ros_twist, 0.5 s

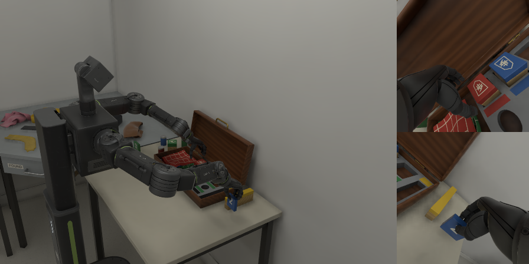R 507 -424 110, 5 0 -100, 100 -4 5, 10, tips 13 29 103, 17 51 105, 3 52 104, -10 51 103, -23 50 92. L 595 -17 101, 1 0 -100, -100 7 -1, 63, tips 13 -2 104, 18 -77 105, 3 -77 105, -11 -78 102, -23 -78 91. Base. Camera -367 -1466 1048, 50 75 -42, 84 -55 2

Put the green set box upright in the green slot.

right_twist: {linear: {x: -0.030, y: 0.169, z: 0.025}, angular: {x: 0.00, y: 0.00, z: 0.00}}
right_gripper: {position: 0.000}
right_thumb: {thumb_x: 0.000, thumb_y: 0.000, thumb_z: 0.000}
right_index: {index_x: 0.000, index_y: 0.000, index_z: 0.000}
right_middle: {middle_x: 0.000, middle_y: 0.000, middle_z: 0.000}
right_ring: {ring_x: 0.000, ring_y: 0.000, ring_z: 0.000}
right_little: {little_x: 0.000, little_y: 0.000, little_z: 0.000}
left_twist: {linear: {x: -0.017, y: 0.173, z: 0.020}, angular: {x: 0.00, y: -0.03, z: -0.29}}
left_gripper: {position: 0.065}
left_thumb: {thumb_x: -0.001, thumb_y: 0.002, thumb_z: 0.000}
left_index: {index_x: 0.000, index_y: -0.002, index_z: 0.000}
left_middle: {middle_x: 0.000, middle_y: 0.000, middle_z: 0.000}
left_ring: {ring_x: 0.000, ring_y: 0.000, ring_z: 0.000}
left_little: {little_x: 0.000, little_y: -0.002, little_z: -0.002}
cmd_vel: {linear: {x: 0.000, y: 0.000}, angular: {z: 0.000}}
